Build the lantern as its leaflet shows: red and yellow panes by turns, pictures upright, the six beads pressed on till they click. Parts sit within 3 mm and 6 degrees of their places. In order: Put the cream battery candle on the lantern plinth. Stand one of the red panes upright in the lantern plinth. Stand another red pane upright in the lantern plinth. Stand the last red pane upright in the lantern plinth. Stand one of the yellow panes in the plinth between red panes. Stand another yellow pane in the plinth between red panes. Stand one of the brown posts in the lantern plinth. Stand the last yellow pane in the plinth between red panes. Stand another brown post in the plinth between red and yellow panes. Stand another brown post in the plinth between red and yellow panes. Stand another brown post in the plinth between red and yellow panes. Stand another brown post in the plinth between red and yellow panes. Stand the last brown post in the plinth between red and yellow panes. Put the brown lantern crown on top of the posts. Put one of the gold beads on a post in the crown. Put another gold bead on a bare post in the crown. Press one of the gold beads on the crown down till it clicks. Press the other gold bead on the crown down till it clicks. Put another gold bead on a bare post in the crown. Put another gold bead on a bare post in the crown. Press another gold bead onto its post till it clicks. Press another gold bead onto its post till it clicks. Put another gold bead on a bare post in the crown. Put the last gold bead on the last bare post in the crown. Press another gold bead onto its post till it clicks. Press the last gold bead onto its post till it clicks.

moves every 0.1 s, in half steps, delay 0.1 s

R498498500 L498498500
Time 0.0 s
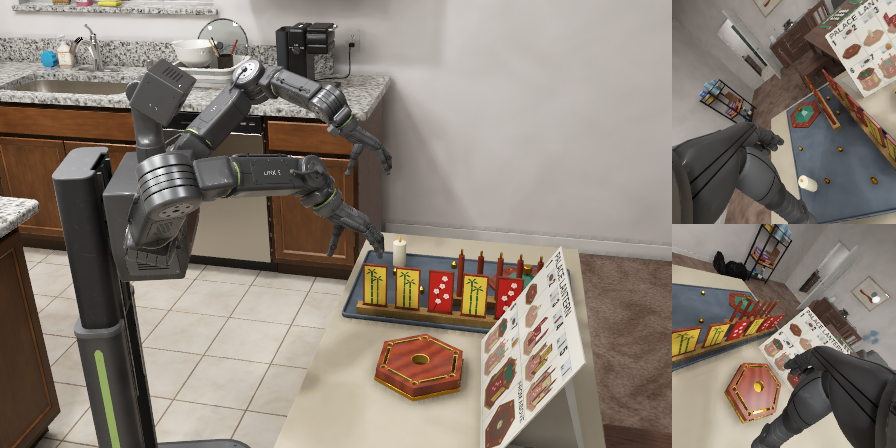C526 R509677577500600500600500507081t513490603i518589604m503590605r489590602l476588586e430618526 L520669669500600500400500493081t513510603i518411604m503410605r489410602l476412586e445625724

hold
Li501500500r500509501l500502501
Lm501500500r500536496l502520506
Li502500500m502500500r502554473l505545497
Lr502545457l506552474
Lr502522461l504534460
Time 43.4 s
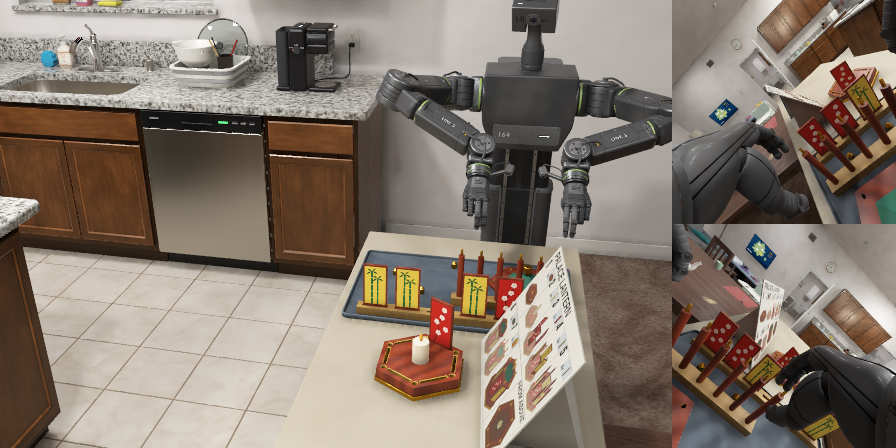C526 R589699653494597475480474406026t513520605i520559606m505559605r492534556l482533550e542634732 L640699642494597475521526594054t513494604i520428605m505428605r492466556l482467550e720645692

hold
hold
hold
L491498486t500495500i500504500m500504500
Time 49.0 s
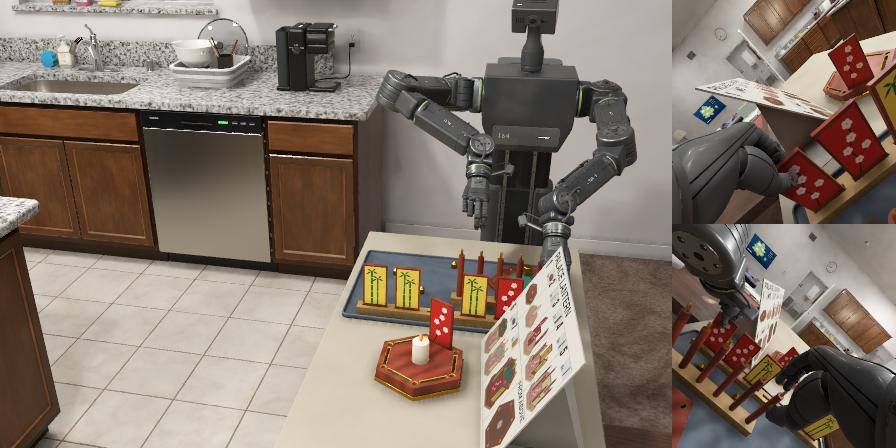C526 R589699653494597475480474406026t513520605i520559606m505559605r492534556l482533550e542635732 L620718607496598482523519595002t513470604i518455606m504456606r492466556l482467550e681661689

L502408506
L502386506
L504372505
L503364503e503432503
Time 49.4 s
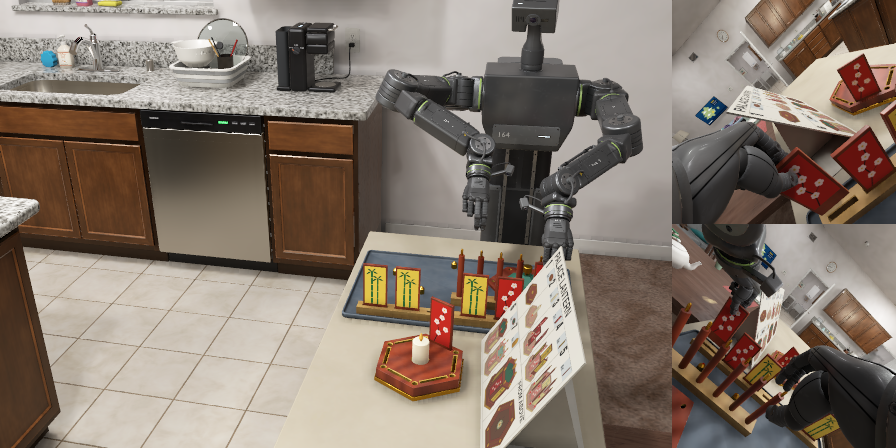C526 R589699653494597475480474406026t513520605i520559606m505559605r492534556l482533550e542634732 L620704607496598481523519595002t513470604i518455606m504456606r492466556l482467550e684653688

R502498499 L505364507
R508500480 L515372524502506499500
R514500457 L529388547503514497500
R525504421 L550422576507522495500
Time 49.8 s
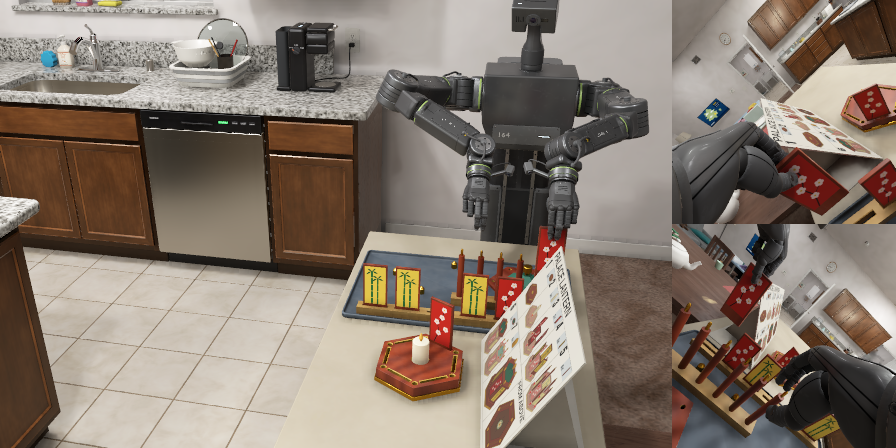C526 R589699652494597475480474405026t513520605i520559606m505559605r492534556l482533550e543634732 L621682608495598482523519595002t513470604i518455606m504456606r492466556l482467550e686642688

R536504392500502500500e578520438 L566458595509530495500e622466510
R542504373e598528429 L575488609511534496500e633482516
R543504366e613538430 L577502615511536496500e629494522
R540510369496502501500e621554436 L578506617513536495500e621502529
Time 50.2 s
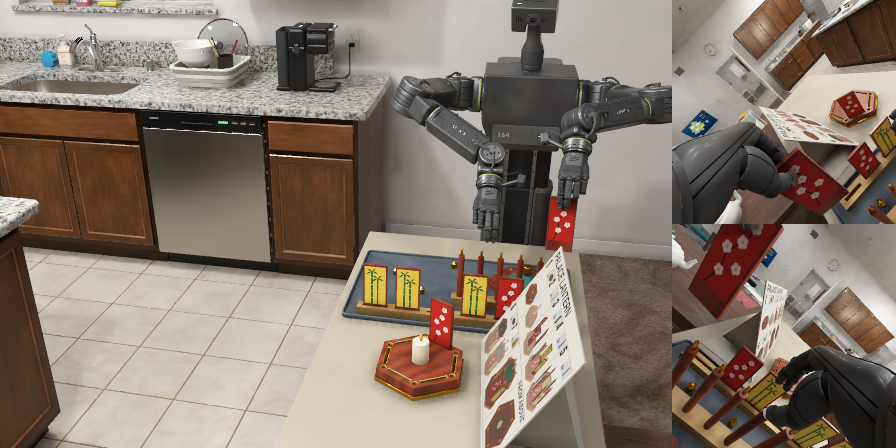C526 R594701636494597476479476405026t513520605i520559606m505559605r492534556l482533550e554637722 L630672622496599485538515591002t513470604i518455606m504456606r492466556l482467550e706634690

R537516378496502499500e629568444 L576506617513536493500e613504536
R527530414 L573506616513534493500
R517538452 L569508611513534493500
R506532481 L556506592511528494500
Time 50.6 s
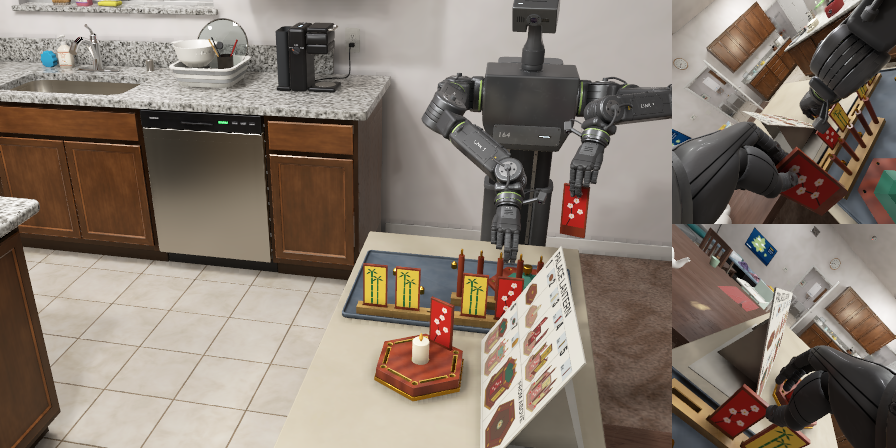C526 R600704614494597477478476405026t513520605i520559606m505559605r492534556l482533550e574647713 L643673642496600492556509582002t513470604i518455606m504456606r492466556l482467550e727635696

R501516496 L539504569509522495500
L520502539
hold
L501502508
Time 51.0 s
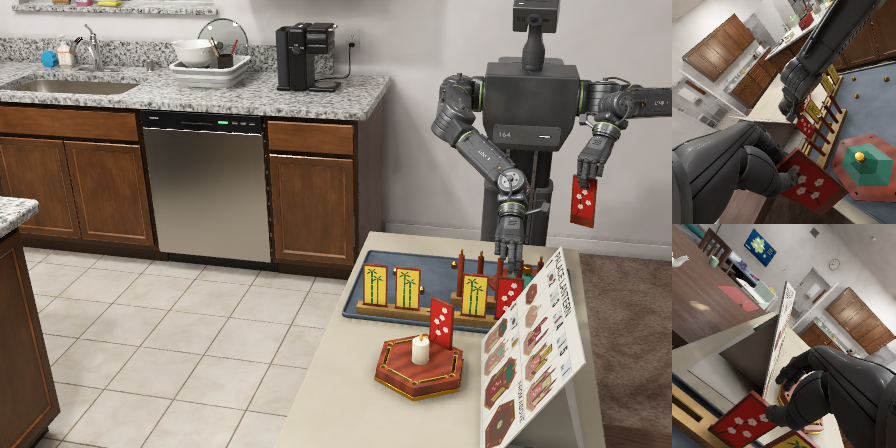C526 R601708612494597475478475406026t513520605i520559606m505559605r492534556l482533550e578651712 L652673655498600496568504574002t513470604i518455606m504456606r492466556l482467550e738637702

hold
hold
hold
hold
hold
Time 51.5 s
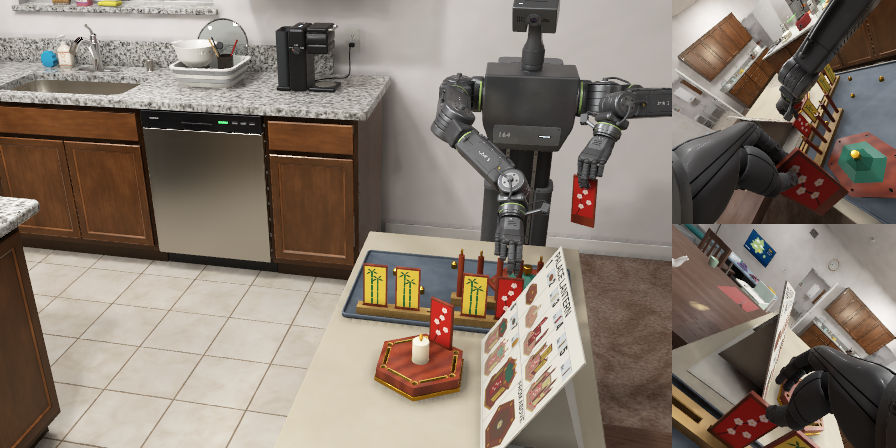C526 R601708612494597475478474406026t513520605i520559606m505559605r492534556l482533550e578651712 L652674655498600497568503573002t513470604i518455606m504456606r492466556l482467550e738637702

R496498506 L494498502
hold
hold
hold
hold
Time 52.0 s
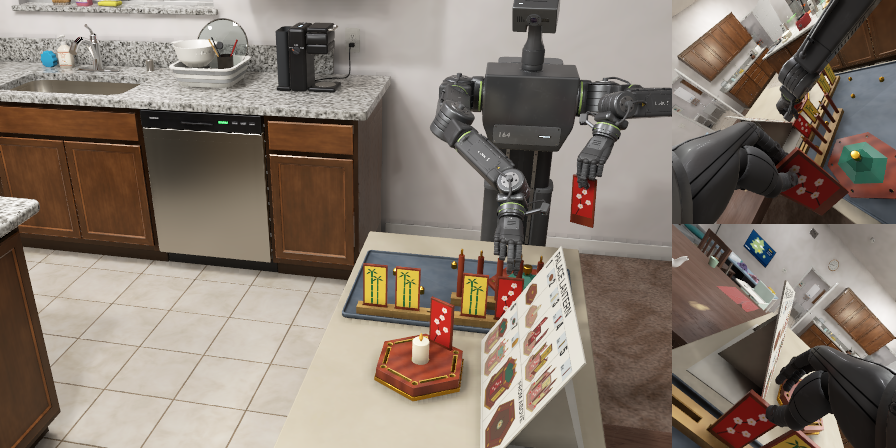C526 R601708612494597475478474406026t513520605i520559606m505559605r492534556l482533550e577651712 L651674655498600497568503573002t513470604i518455606m504456606r492466556l482467550e738637702

R497512503
R497526503
R498538505
R498542505
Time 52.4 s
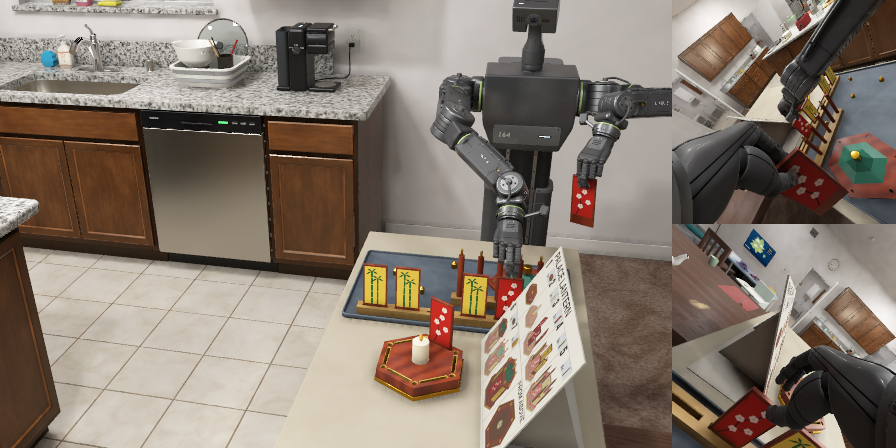C526 R601711612494597475478474406026t513520605i520559606m505559605r492534556l482533550e578653712 L651674655498600497568503573002t513470604i518455606m504456606r492466556l482467550e738637702

R498542505498502501500
R499536504
R499522504
hold
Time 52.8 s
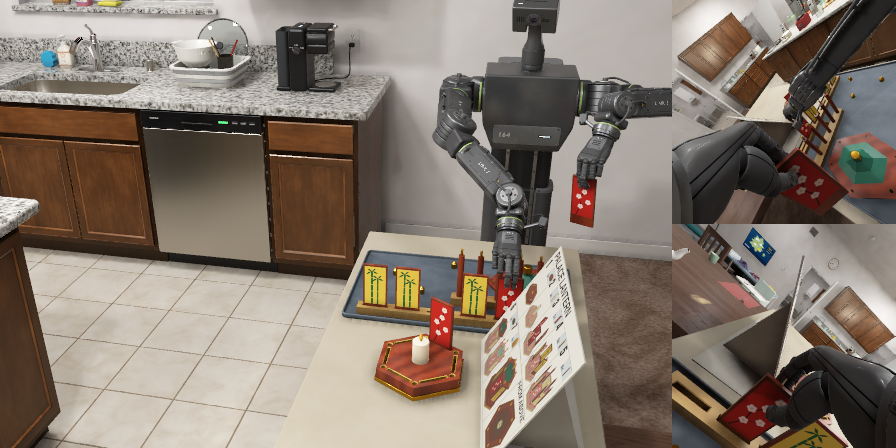C526 R601718612494597475477474406026t513520605i520559606m505559605r492534556l482533550e580658712 L651674655498600497568503573002t513470604i518455606m504456606r492466556l482467550e738636702

hold
hold
Rt501507500i498495500m499494500
Rt501513500i498492501m498491501
Ri499492501m499491501
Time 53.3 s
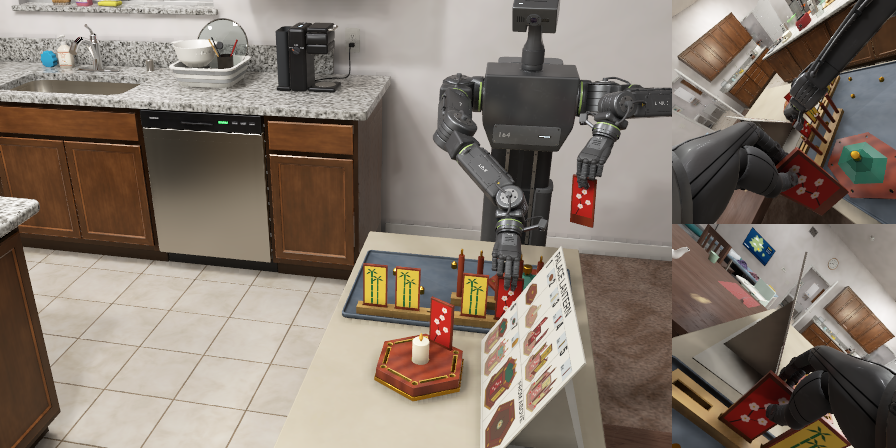C526 R600718612494596474477474406021t513523605i519557606m504556606r492534556l482533550e580658712 L651674655498600497568503573002t513470604i518455606m504456606r492466556l482467550e738636702

Ri499491499m499491499
Ri500493499
Rm500496499
Rt500503498i500496499m501495498
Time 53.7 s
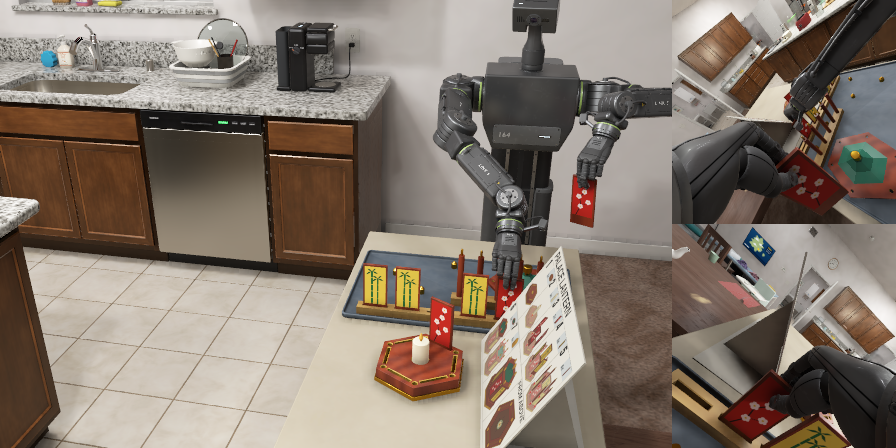C526 R601718612494596474477474406004t513531605i518547606m503547606r492534556l482533550e580658712 L651674655498600497568503573002t513470604i518455606m504456606r492466556l482467550e738637702

Rt499505498i499495498m501494498
Rt499507496i499494497m501493497
Rt499510496i499494497m501493497
Rt499512496m500494497
Rt499515496m500495497
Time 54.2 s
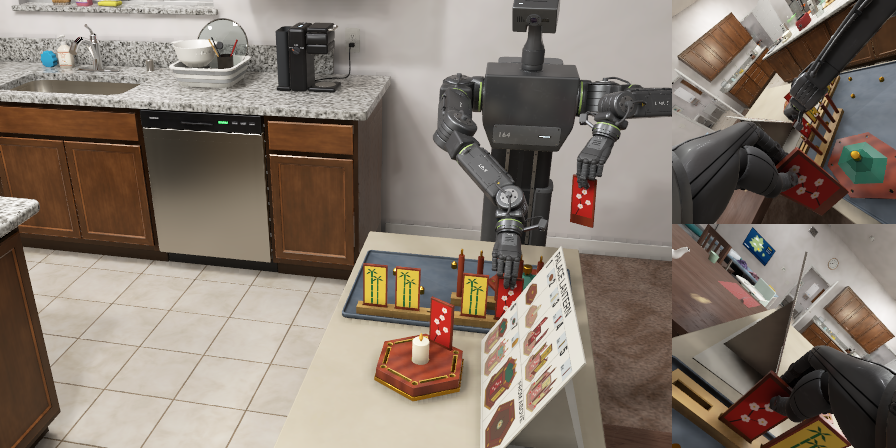C526 R600718612494596475477474406002t513530604i517545605m504545605r492534556l482533550e580658712 L651674655498600497568503573002t513470604i518455606m504456606r492466556l482467550e738637702

hold
hold
R499484504
R499466504
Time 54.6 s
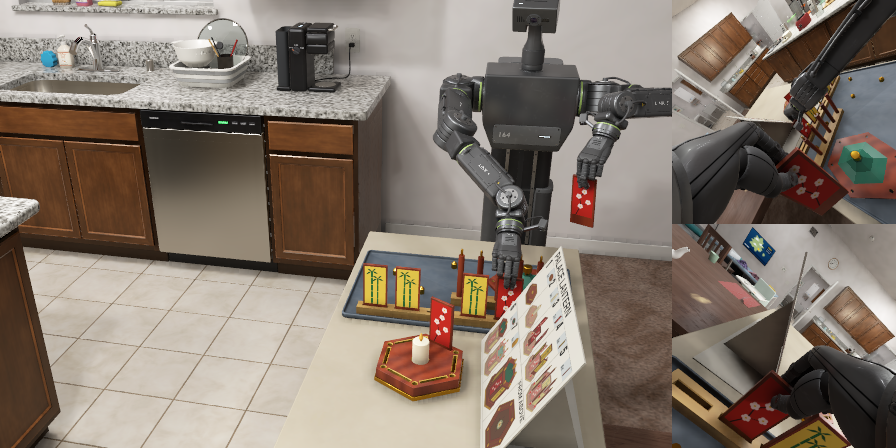C526 R600718612494596475477474406002t512532605i517546605m504546606r492534556l482533550e580658712 L651674655498600497568503573002t513470604i518455606m504456606r492466556l482467550e738636702

R498438505e491460499
R498414505e488446502
R498392505e488436502
R499378504e489436506
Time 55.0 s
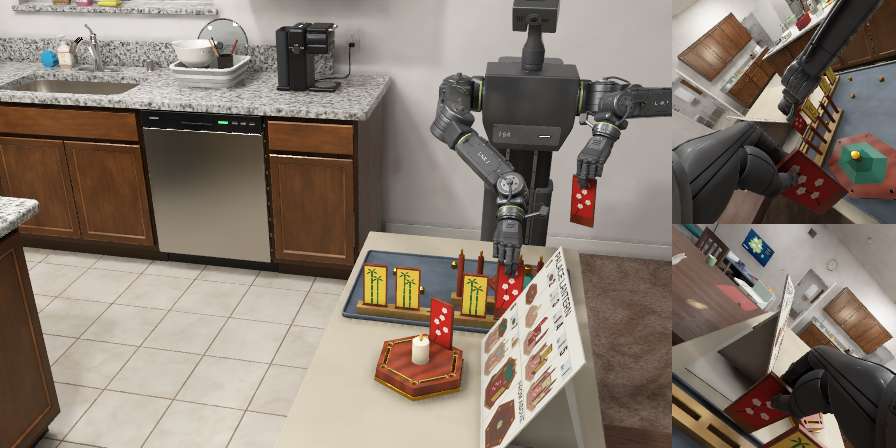C526 R600708612494596474477473406002t512532605i517546605m504546605r492534556l482533550e578652712 L651674655498600497568503573002t513470604i518455606m504456606r492466556l482467550e738636702

R499370504e494436506
R500368506502498499500e495440510
R501372521502494499500e484436514
R503382539504488501500
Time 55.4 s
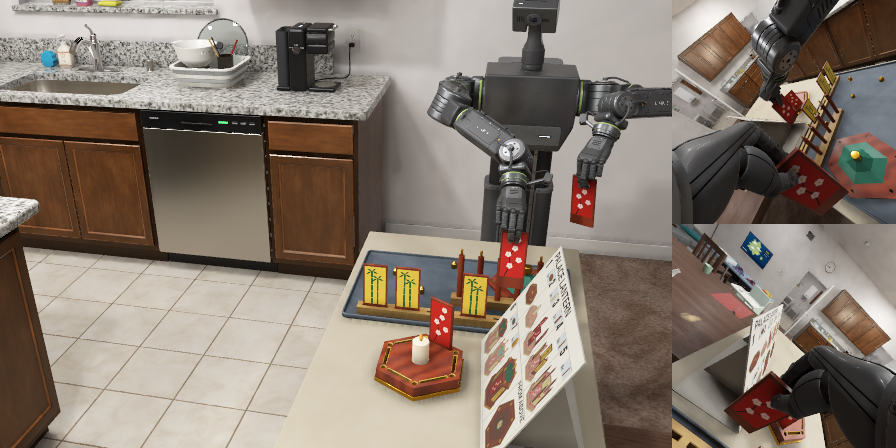C526 R601683612494597475478474406002t512532605i517546605m504546605r492534556l482533550e574637714 L651674655498600498568503573002t513470604i518455606m504456606r492466556l482467550e738636702

R509414573509480501500
R513448602513470500500
R516478622517464500500e412460551
R516494628517462500500e415470554
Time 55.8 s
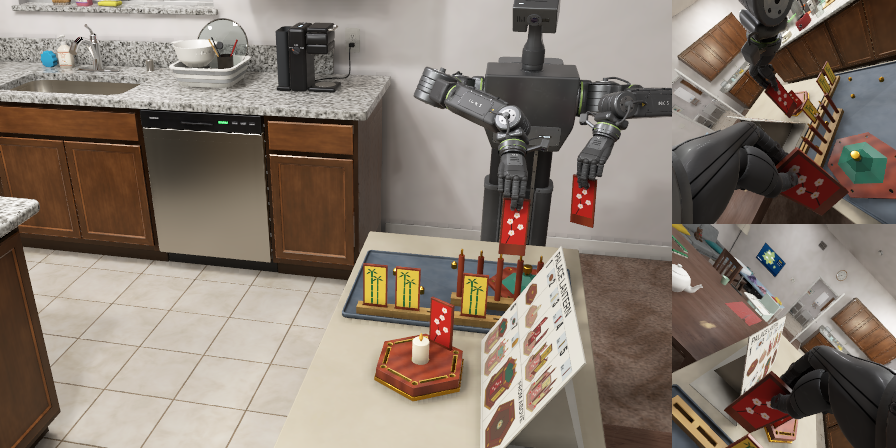C526 R603672627497598479492479403002t512532605i517546605m504546605r492534556l482533550e562627721 L651674655498600498568503573002t513470604i518455606m504456606r492466556l482467550e738636702

R517504632519462500500e423478553
R519508631519462500500e431486552
R520508629519462500500e439490549
R520508622519464500500
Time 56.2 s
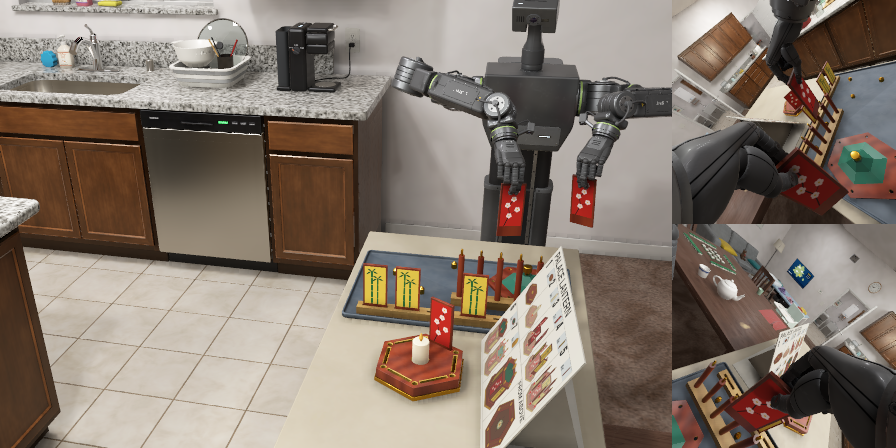C526 R606673649500599488514488402002t512532605i517546605m504546605r492534556l482533550e549624731 L651674655498600498568503573002t513470604i518455606m504456606r492466556l482467550e738637702

R515506601515470499500
R510506575513478500500
R505504543508486499500
R503504520
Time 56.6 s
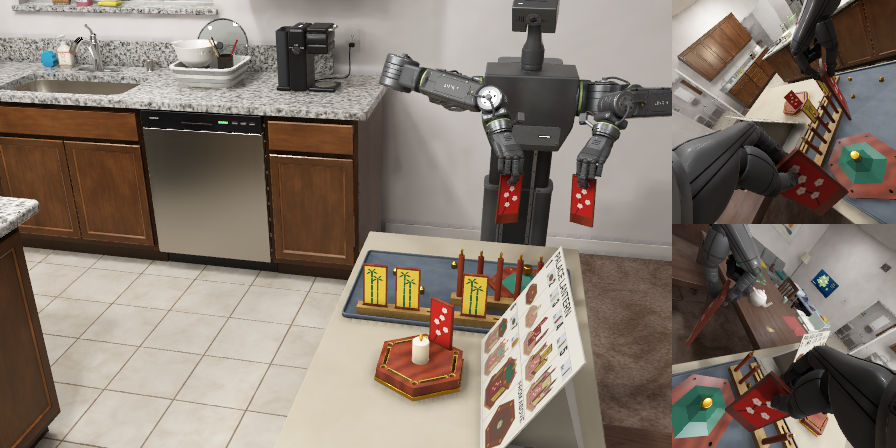C526 R608673663501600495529495404002t512532605i517546605m504546605r492534556l482533550e543623736 L651674655498600497568503573002t513470604i518455606m504456606r492466556l482467550e738637702

R503502508 L501500502
hold
hold
hold
hold
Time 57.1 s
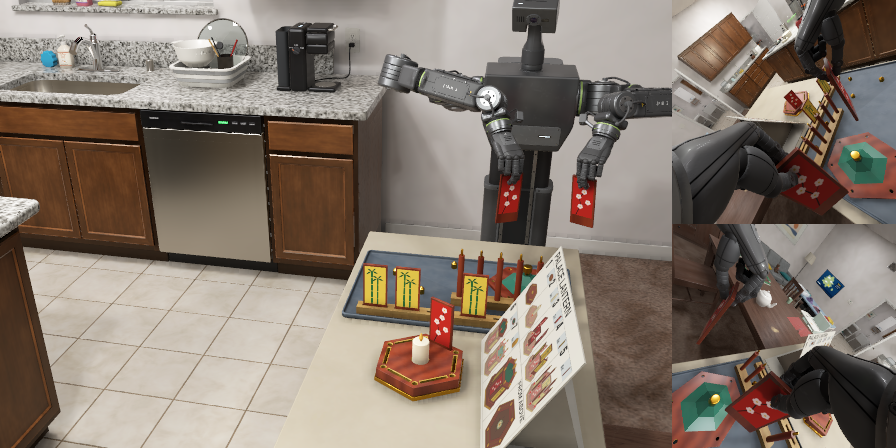C526 R609674664501600496530496405002t512532605i517546605m504546605r492534556l482533550e543624736 L651674655498600497568503573002t513470604i518455606m504456606r492466556l482467550e738637702

hold
R501500502
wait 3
B500499500
B499494500
B499487500
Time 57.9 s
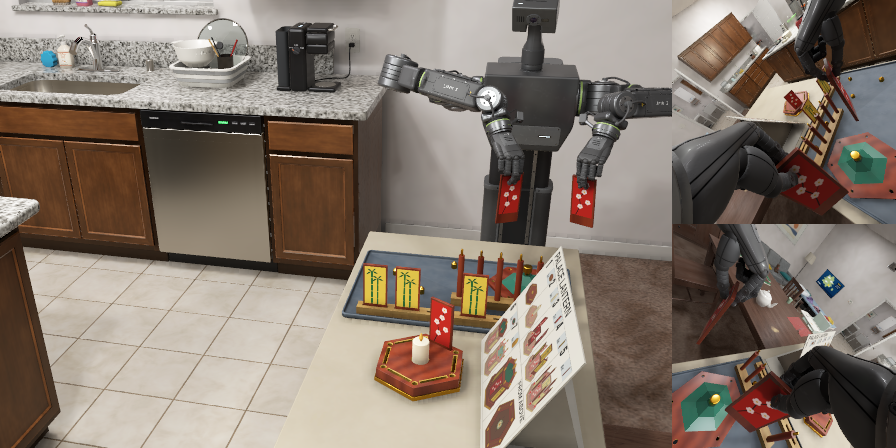C526 R609674664501600496530496405002t512532605i517546605m504546605r492534556l482533550e543624736 L651674655498600497568503573002t513470604i518455606m504456606r492466556l482467550e738637702

L495498504500500500500 B498480500
B498474500
B497468499
B497461499
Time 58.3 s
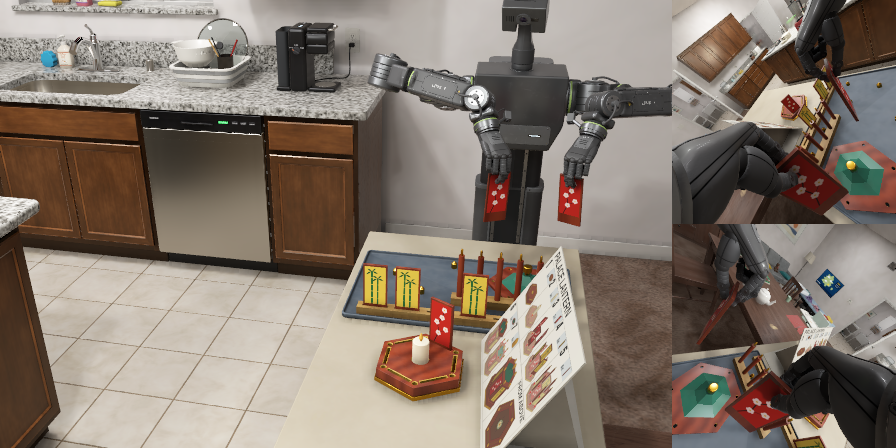C526 R600674667501600496530496405002t512532605i517546605m504546605r492534556l482533550e535624739 L642674658498600498568503573002t513470604i518455606m504456606r492466556l482467550e730637704

B496456500
B495451500
B495446499
B495441499
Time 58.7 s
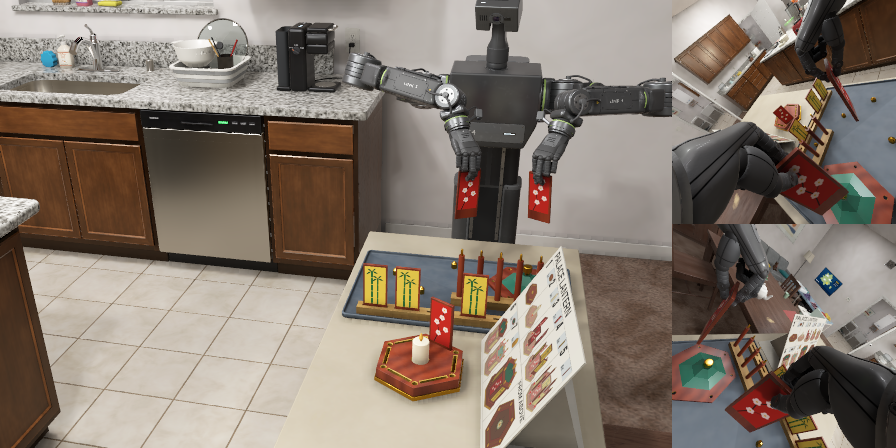C526 R581674672501600496529496404002t512532605i517546605m504546605r492534556l482533550e518624744 L624674664498600498568503573002t513470604i518455606m504456606r492466556l482467550e713637709

B494437500
B494434500
B494432499
B494431499
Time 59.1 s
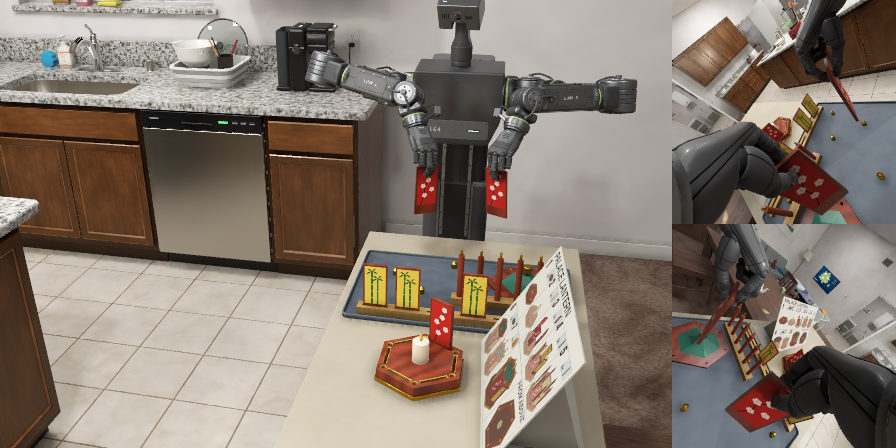C526 R555674681501600496529496404002t512532605i517546605m504546605r492534556l482533550e493624753 L597674672498600498568503573002t513470604i518455606m504456606r492466556l482467550e687637717

B493429499
B493428500
B494428500
B494429499
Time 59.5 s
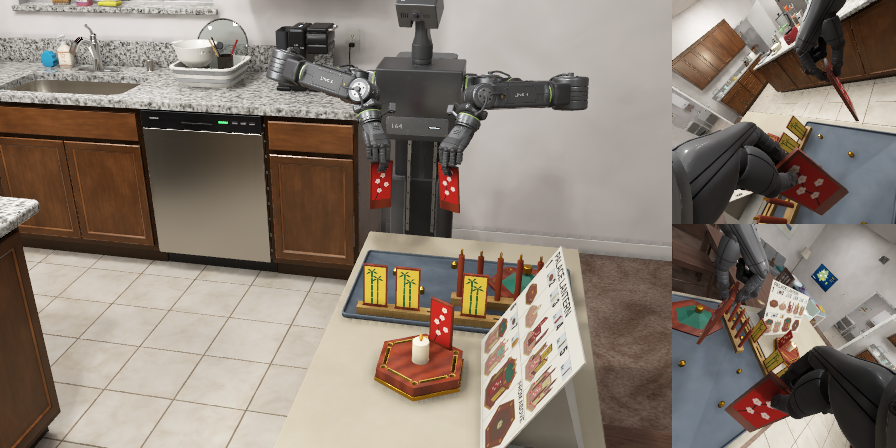C526 R522674692501600496529496404002t512532605i517546605m504546605r492534556l482533550e457624764 L564674683498600498568503573002t513470604i518455606m504456606r492466556l482467550e651637729

B494430499
B494432499
L501498504 B494434499
B494438499
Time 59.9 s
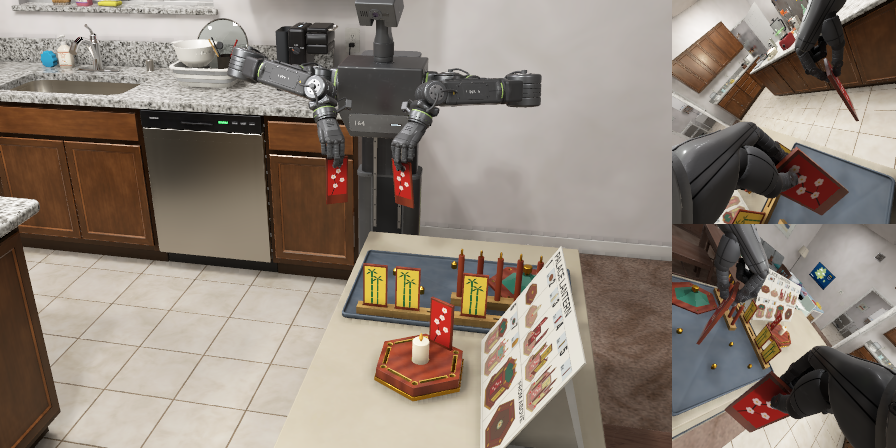C526 R497674700501600496529496404002t512532605i517546605m504546605r492534556l482533550e435624771 L539674691498600498568503573002t513470604i518455606m504456606r492466556l482467550e630637736

B494442500
B495446500
B496450500
B496456500
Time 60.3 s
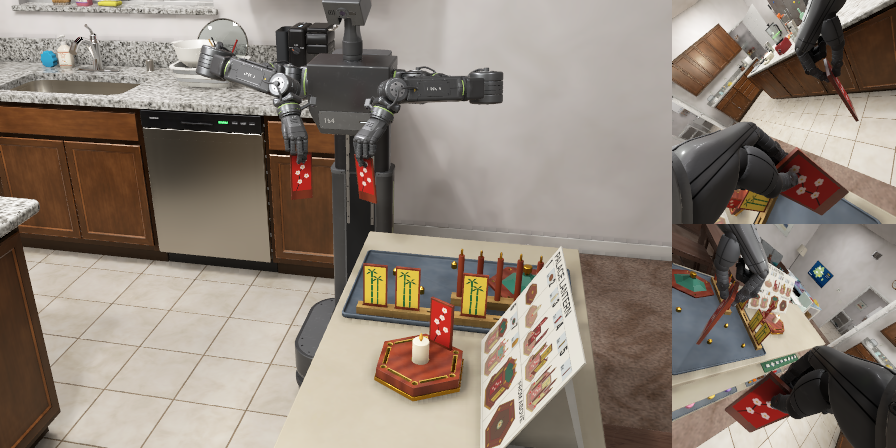C526 R473674708501600496529496404002t512532605i517546605m504546605r492534556l482533550e411624780 L516674699498600498568503573002t513470604i518455606m504456606r492466556l482467550e606637744

B496462499
B497468499
B498474500
B498481500
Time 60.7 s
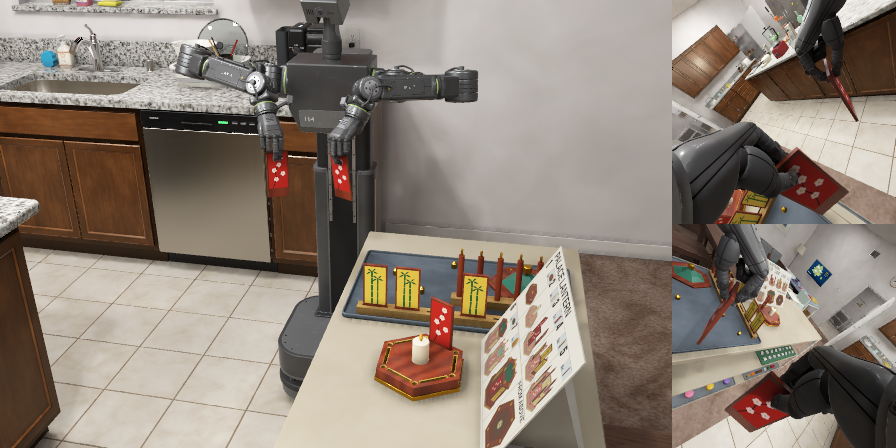C526 R458674713501600496529496404002t512532605i517546605m504546605r492534556l482533550e395624785 L500674704498600498569503573002t513470604i518455606m504456606r492466556l482467550e589637749

B499487500
hold
B502497502
B505496505
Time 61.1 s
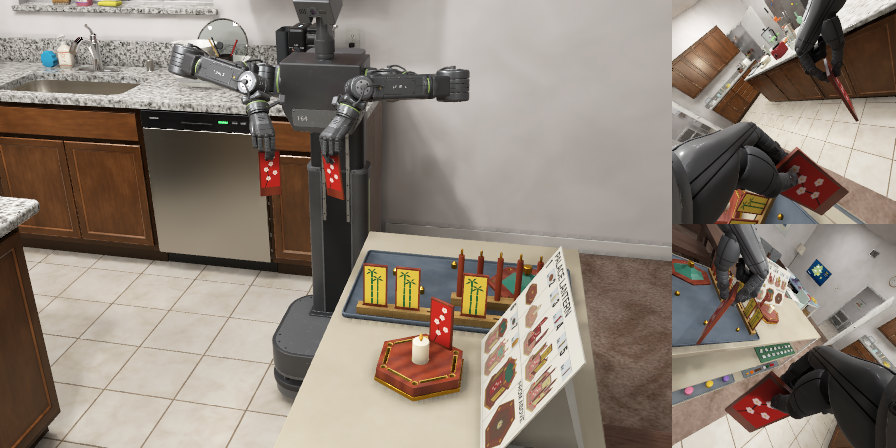C526 R454674714501600496529496404002t512532605i517546605m504546605r492534556l482533550e389624787 L496674705498600498568503573002t513470604i518455606m504456606r492466556l482467550e584637751

B509492510
B514488514
R494500500500500500500 B519484518
B523480522
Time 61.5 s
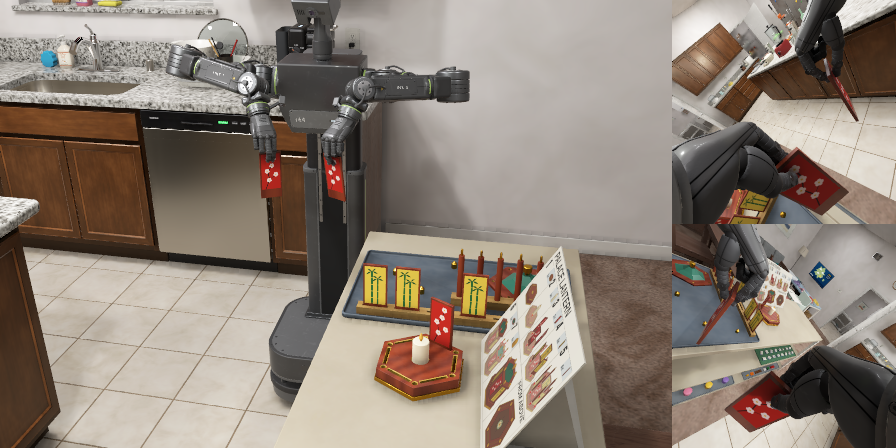C526 R454674709501600496532496405002t512532605i517546605m504546605r492534556l482533550e387624781 L497674702498600497566503575002t513470604i518455606m504456606r492466556l482467550e582637750

B527477527
B531474531
B535471534
B539468537
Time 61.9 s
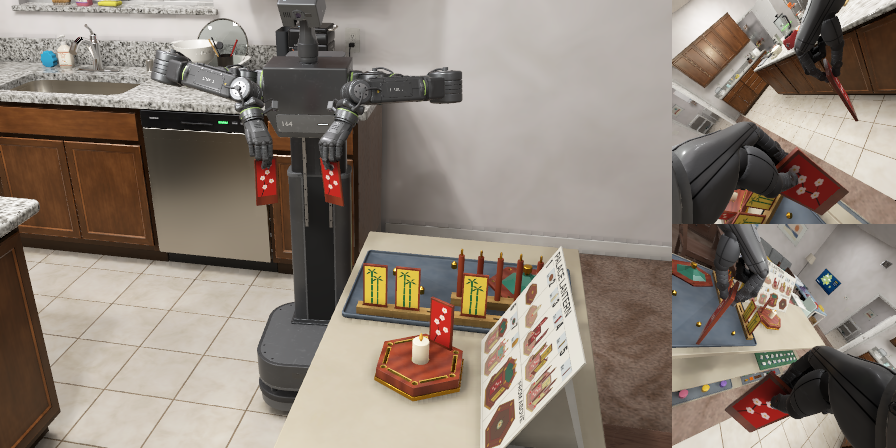C526 R453674696501600496539496408002t512532605i517546605m504546605r492534556l482533550e381624764 L496674693498600497560503580002t513470604i518455606m504456606r492466556l482467550e577637748

B542466541
B545463544
B548461547
B551459549
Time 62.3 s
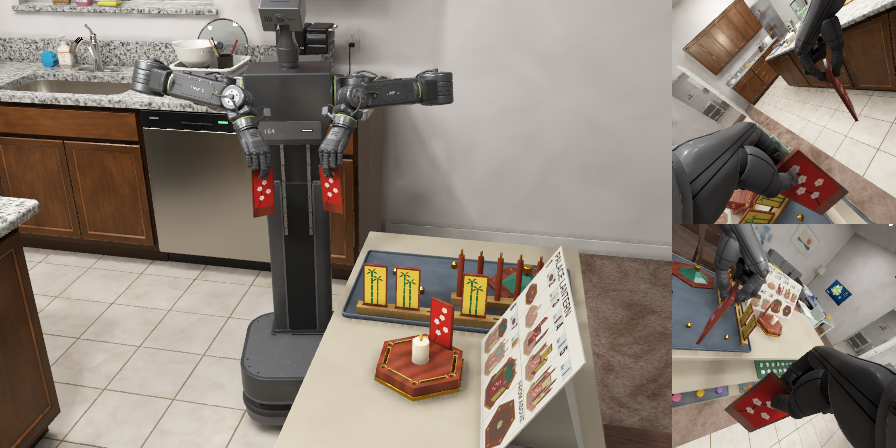C526 R452674677502600496550496414002t512532605i517546605m504546605r492534556l482533550e373624737 L496674679499600497549503587002t513470604i518455606m504456606r492466556l482467550e570637744

B553457551
B555456553
B557455555
B558454556
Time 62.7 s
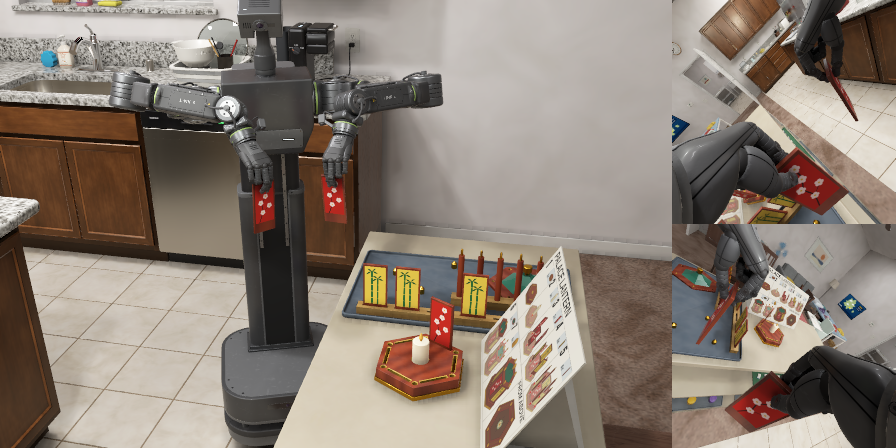C526 R456674654502600497563496423002t512532605i517546605m504546605r492534556l482533550e368624701 L498674662499600497535503593002t513470604i518455606m504456606r492466556l482467550e562637738

B559453557
B559453557
B559453557
B559453557
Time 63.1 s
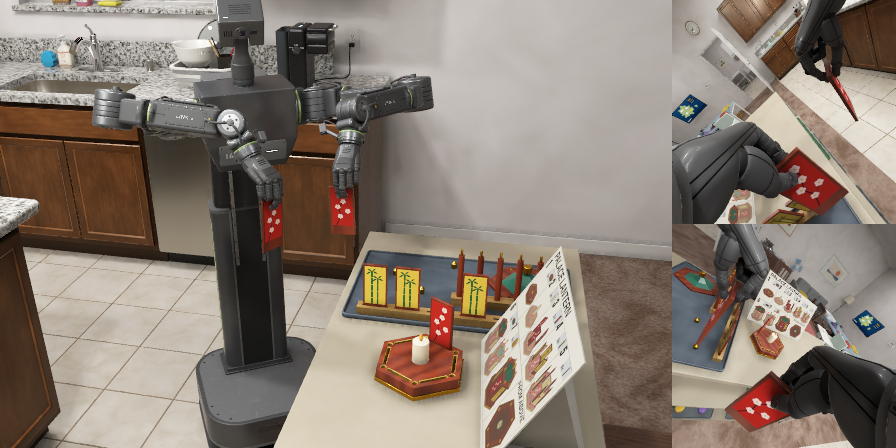C526 R463674629503600497575496434002t512532605i517546605m504546605r492534556l482533550e369624661 L504674644500600497519503598002t513470604i518455606m504456606r492466556l482467550e554637730

B559453556
B558454555
B556455554
B554457553
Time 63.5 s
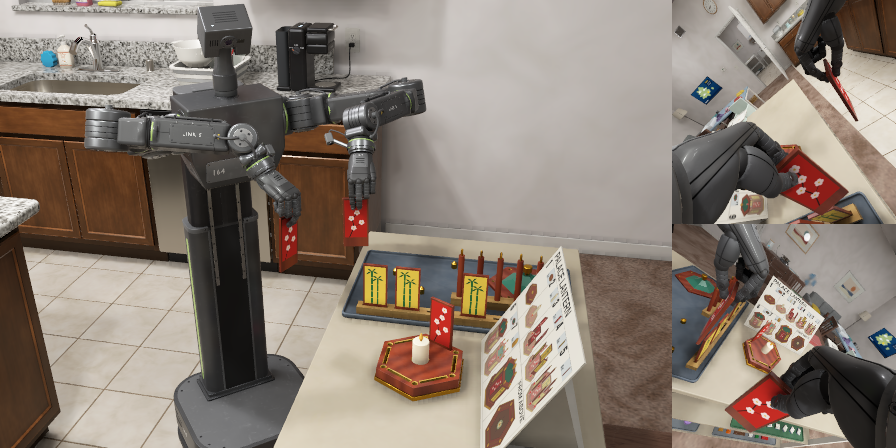C526 R475674606503600498585496448002t512532605i517546605m504546605r492534556l482533550e377624622 L512674628500600497503503600002t513470604i518455606m504456606r492466556l482467550e548637721

B552458551
B550460548
B547462545
B544464542
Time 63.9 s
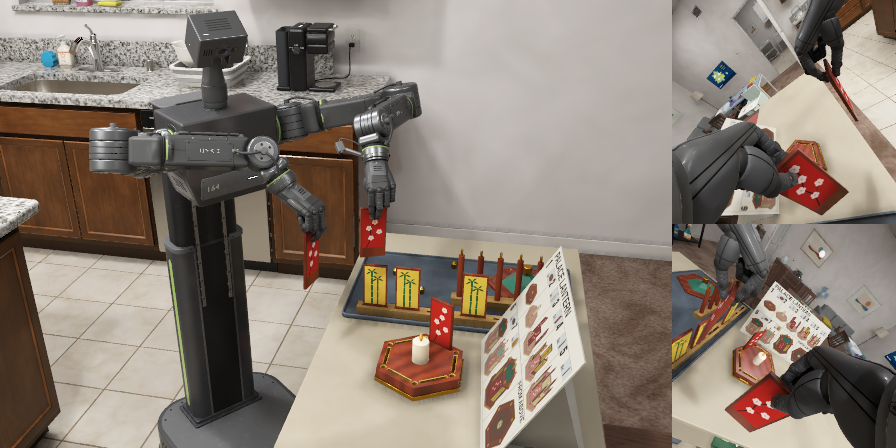C526 R490674586504600498593496462002t512532605i517546605m504546605r492534556l482533550e393624582 L523674614501600497486503599002t513470604i518455606m504456606r492466556l482467550e543637710

B541466540
B537469537
B533473533
B529476528
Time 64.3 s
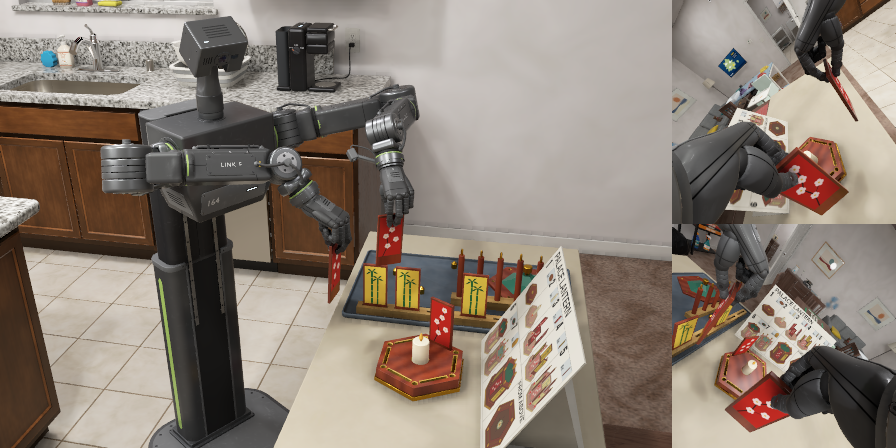C526 R502674574504600499596496473002t512532605i517546605m504546605r492534556l482533550e406624559 L532674605501600497475503597002t513470604i518455606m504456606r492466556l482467550e541637703

B525479525
B521482521
B517485517
B513489512
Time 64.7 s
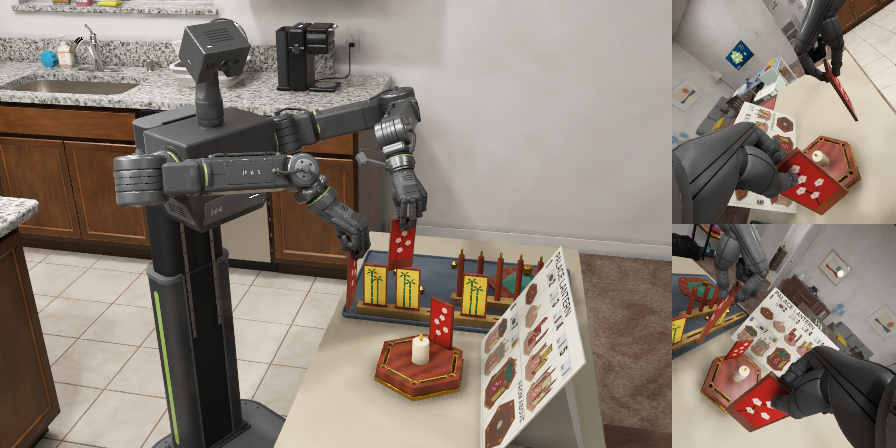C526 R510674568504600499598496479002t512532605i517546605m504546605r492534556l482533550e414624546 L538674601501600497469503595002t513470604i518455606m504456606r492466556l482467550e540637699

B508493508
hold
hold
hold
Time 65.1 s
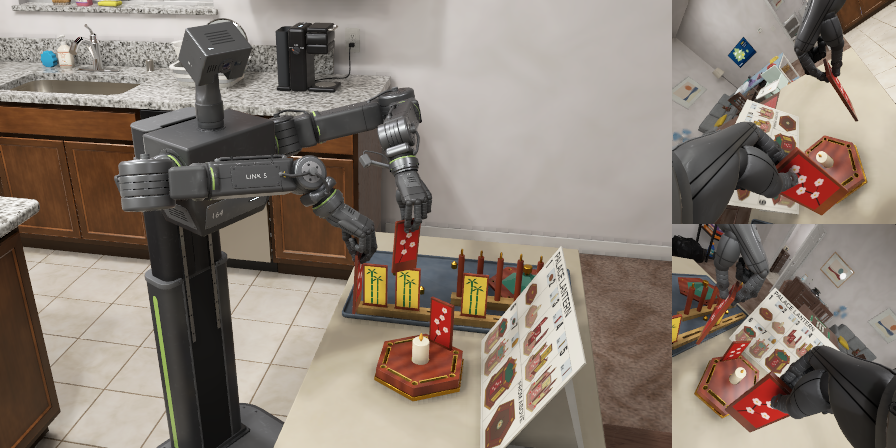C526 R511674566504600499598496480002t512532605i517546605m504546605r492534556l482533550e416624543 L539674599501600497468503595002t513470604i518455606m504456606r492466556l482467550e540637698

hold
hold
hold
hold
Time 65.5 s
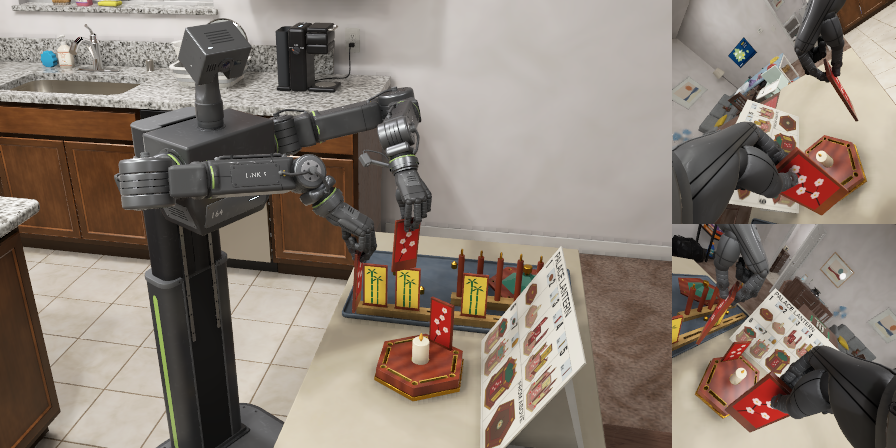C526 R511674567504600499598496480002t512532605i517546605m504546605r492534556l482533550e416624544 L539674600501600497468503595002t513470604i518455606m504456606r492466556l482467550e540637698

hold
hold
R490498493 L501504484499500499500
R484498485 L508512461496502499500
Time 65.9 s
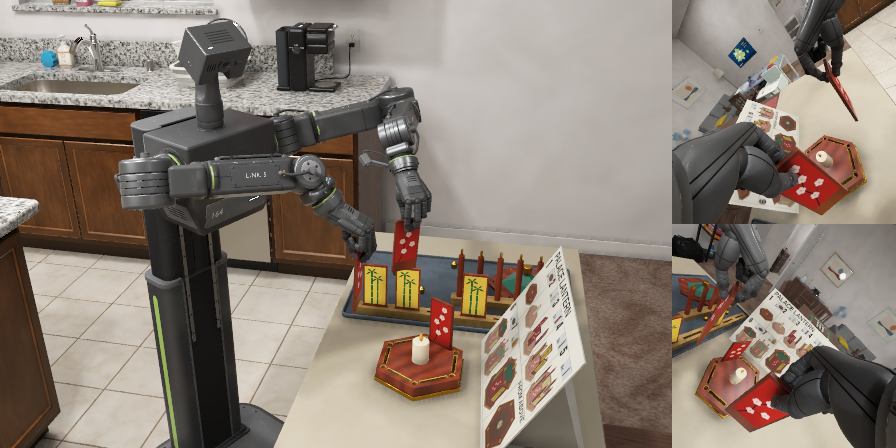C526 R511674567504600499598496480002t512532605i517546605m504546605r492534556l482533550e416624544 L539674600501600497468503595002t513470604i518455606m504456606r492466556l482467550e540637698

R480498480 L513524428494504497500
R480498480 L519532404491504498500
R485498487 L523538387491506498500
L526542381489506498500
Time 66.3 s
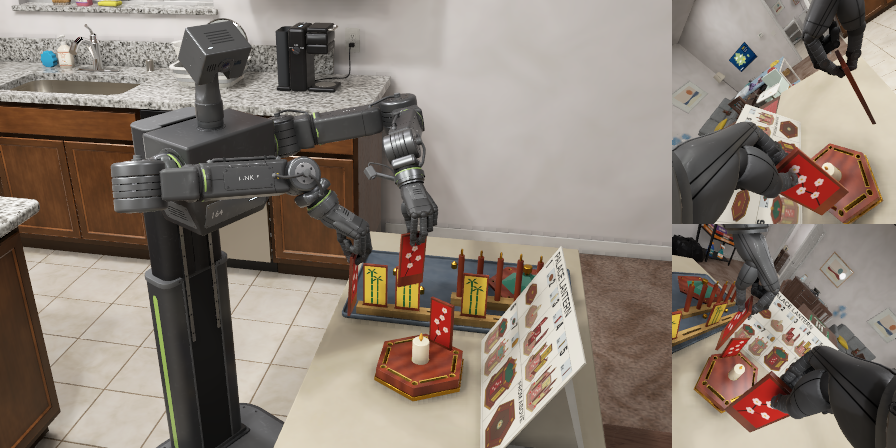C526 R508674563504600499598496480002t512532605i517546605m504546605r492534556l482533550e412625542 L542679585502600494471507595002t513470604i518455606m504456606r492466556l482467550e540639685

R496498499 L526542378489506498500e485528390
L524544380487504496500
L523554387488504495500
L520570400488504495500
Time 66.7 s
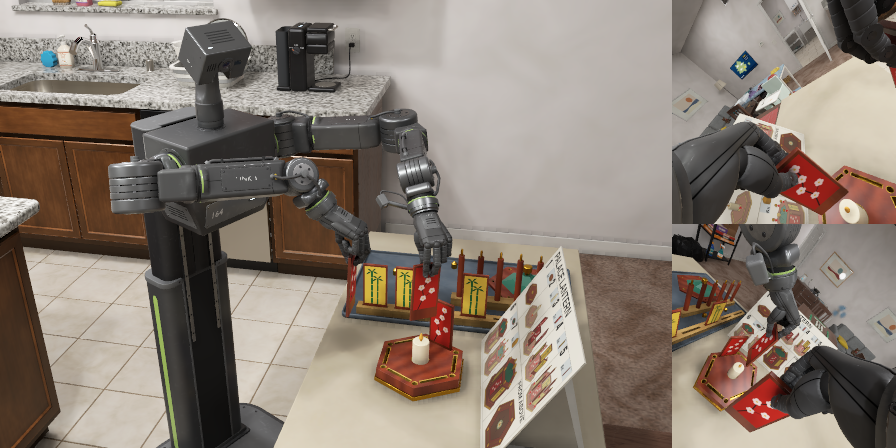C526 R508674563504600499598496480002t512532605i517546605m504546605r492534556l482533550e412625542 L547686566502599489474511596002t513470604i518455606m504456606r492466556l482467550e538643671

L516592425
L509604454493502496500
L505594480
L500572494e491538484
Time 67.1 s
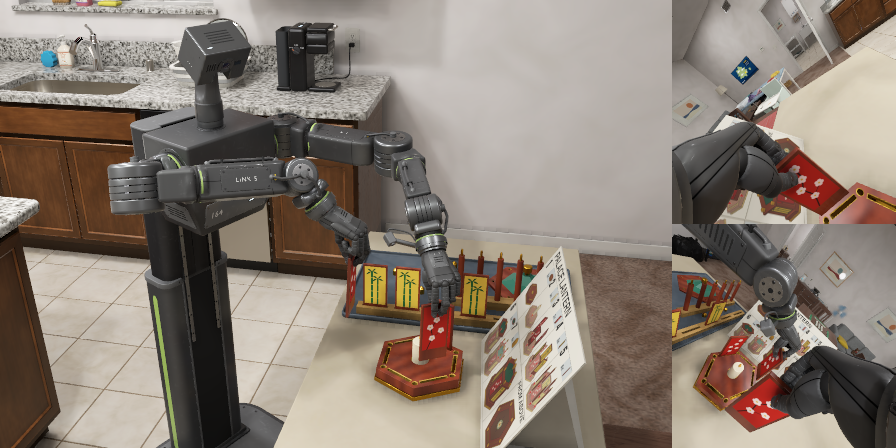C526 R508674563504600499598496480002t512532605i517546605m504546605r492534556l482533550e412625542 L549701553503599485476515596002t513470604i518455606m504456606r492466556l482467550e534653657

L499542501
hold
L499504501
hold
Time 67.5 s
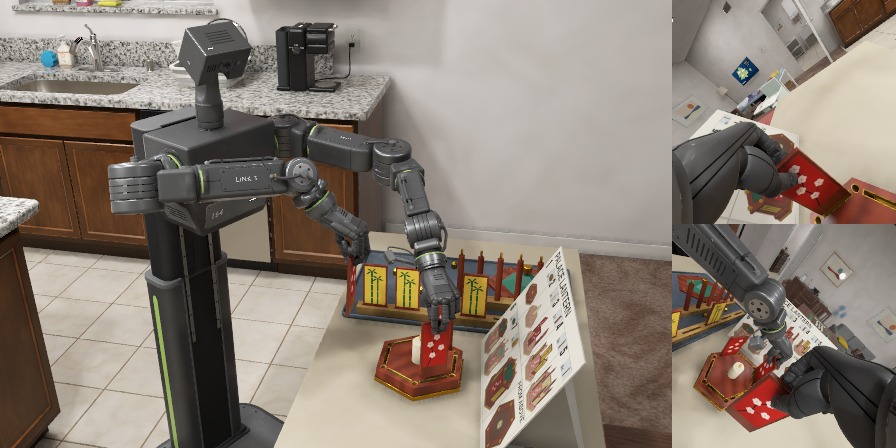C526 R508674563504600499598496480002t512532605i517546605m504546605r492534556l482533550e412625542 L550709553504599484476517596002t513470604i518455606m504456606r492466556l482467550e533657656

hold
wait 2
L499498504
R499498504 L500498506
hold
